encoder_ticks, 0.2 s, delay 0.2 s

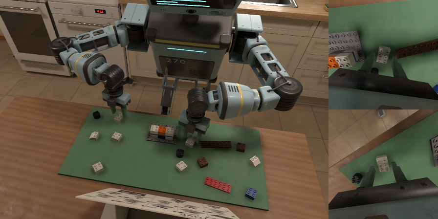R joints 107 63 -79 131 85 -93 -96, 391 -263 53, -1 0 -100, 28 96 0, 47. L joints 119 26 -92 106 -93 88 63, 463 70 48, 0 0 -100, 31 95 0, 47. Torso joints 353. Base. Camera 1080 52 843, -68 -11 -72, -17 99 1
3268,2764,1147,3541,3012,988,951,47,3398,2339,1000,3259,994,3045,2767,47,353,0,0,2048

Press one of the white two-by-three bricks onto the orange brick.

3268,2764,1147,3542,3012,988,951,47,3388,2336,979,3254,978,3023,2766,47,353,0,0,2048
